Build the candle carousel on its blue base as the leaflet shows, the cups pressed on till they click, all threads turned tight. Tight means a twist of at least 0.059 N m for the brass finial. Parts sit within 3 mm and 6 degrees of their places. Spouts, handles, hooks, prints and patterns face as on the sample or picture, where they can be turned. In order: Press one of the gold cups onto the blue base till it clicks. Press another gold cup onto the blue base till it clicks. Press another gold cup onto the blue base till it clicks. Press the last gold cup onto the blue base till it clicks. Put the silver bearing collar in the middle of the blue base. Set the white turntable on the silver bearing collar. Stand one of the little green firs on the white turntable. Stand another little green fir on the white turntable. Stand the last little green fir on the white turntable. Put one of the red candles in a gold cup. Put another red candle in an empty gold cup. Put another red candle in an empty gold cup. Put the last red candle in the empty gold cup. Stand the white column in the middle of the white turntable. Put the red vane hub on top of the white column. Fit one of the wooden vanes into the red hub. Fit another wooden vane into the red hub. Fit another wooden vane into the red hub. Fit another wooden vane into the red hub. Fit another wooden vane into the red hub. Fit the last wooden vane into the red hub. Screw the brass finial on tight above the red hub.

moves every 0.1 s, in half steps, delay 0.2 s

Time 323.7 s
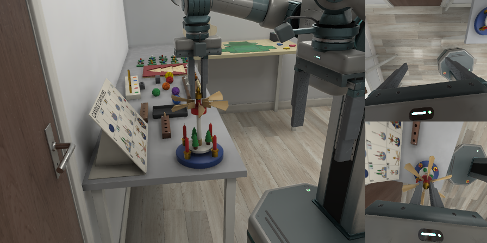C525 R509581470500600499600501505021e504510556 L561571379500600500478500598128e631529340

R502500502498632498500
R500500502500632498500
R500500502500632498500
R502500502500632500500
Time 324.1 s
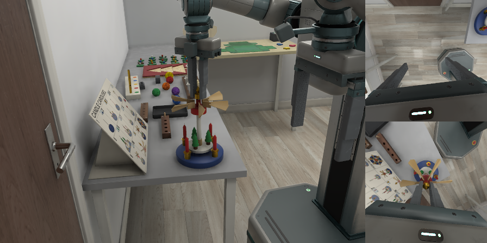C525 R509581470500600499575500434021e505505556 L561571379500600500478500598128e631529340

R502500502500634500500
R502500502500632500500e516464491
R500500502498632498500
R502500502498632500500
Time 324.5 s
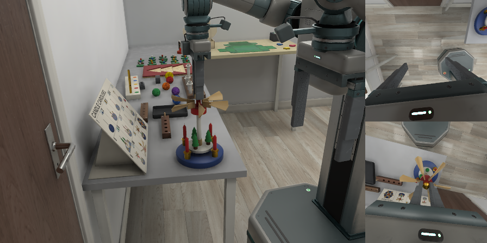C525 R509581470500600499506499400021e507499555 L561571379500600500478500598128e632529340

R502500502498632500500
R502500502500632500500
R500500502500632498500e523458483
R500500502500610498500
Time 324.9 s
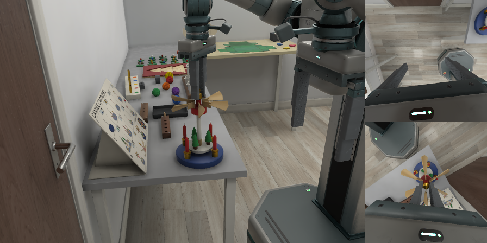C525 R509581470499600499434499425021e510493554 L561571379500600500478500598128e631529340

R502500502500568500500
R500500502500530500500
hold
hold
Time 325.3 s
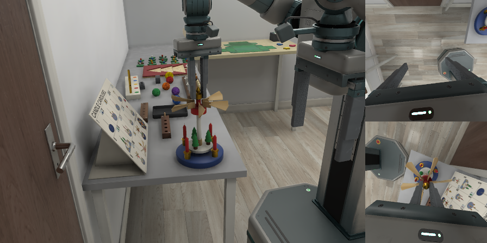C525 R509581470499600499404499473021e514486551 L561571379500600500478500598128e631529340

hold
R502500502500500500510
hold
hold
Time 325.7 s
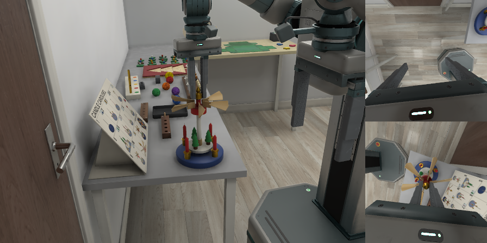C525 R509581470500600499403500475021e514486551 L561571379500600500478500598128e631529340

hold
R502496504498476500500
R500496504498434500500
R500498504500396502500
